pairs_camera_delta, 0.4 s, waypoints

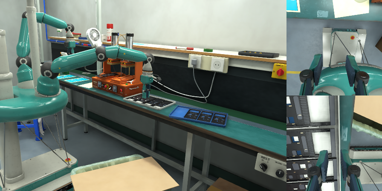R 17 0 1472, -7 97 24, -63 15 -76, 21. L -583 -303 1845, -3 96 28, 74 21 -64, 40. Camera 1218, 4 -96 -28

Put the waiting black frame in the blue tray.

R: position x=+4 y=-7 z=-8 rotation rx=-0.3 ry=-0.2 rz=-1.1 | L: position x=+0 y=+0 z=+0
